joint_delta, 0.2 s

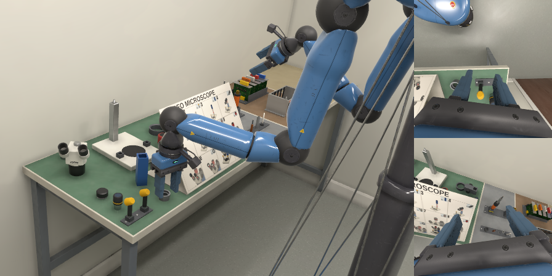R joints -10 5 125 0 -80 150, 576 -124 371, 75 14 -64, 47 -80 38, 94. L joints 40 1 100 0 -100 -40, 354 451 132, 0 1 -100, 0 100 1, 44. Torso joints 831. Base. Camera -464 1132 857, 63 -63 -46, -66 -74 11

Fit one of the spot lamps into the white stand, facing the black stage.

R503504492503502498500 L495503496498500504500 B515494510
